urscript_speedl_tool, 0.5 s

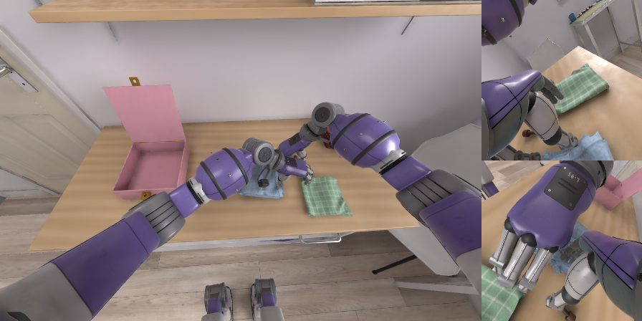R 189 514 340, 21 98 -6, -98 21 -4, 70, tips 15 4 125, 21 89 125, 4 89 126, -13 90 121. L 189 515 263, 21 98 1, -98 21 -4, 70, tips 15 -4 124, 21 -90 125, 4 -89 125, -13 -90 121. Base. Head -5 55. Camera 1308, 0 82 57, 100 0 0

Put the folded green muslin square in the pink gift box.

speedl(in_tool([0.015, -0.043, -0.058, -0.20, -0.08, -0.02]), a=5) # right
rq_move(70) # right
set_thumb([0.000, 0.000, 0.000]) # right
set_index([0.000, 0.000, 0.000]) # right
set_middle([0.000, 0.000, 0.000]) # right
set_ring([0.000, 0.000, 0.000]) # right
speedl(in_tool([0.049, -0.020, -0.062, -0.20, 0.00, -0.05]), a=5) # left
rq_move(67) # left
set_thumb([0.000, 0.000, 0.000]) # left
set_index([0.000, 0.000, 0.000]) # left
set_middle([0.000, 0.000, 0.000]) # left
set_ring([0.000, 0.000, 0.000]) # left
set_base([0.000, 0.000, 0.000])
set_head([0.00, 0.00])
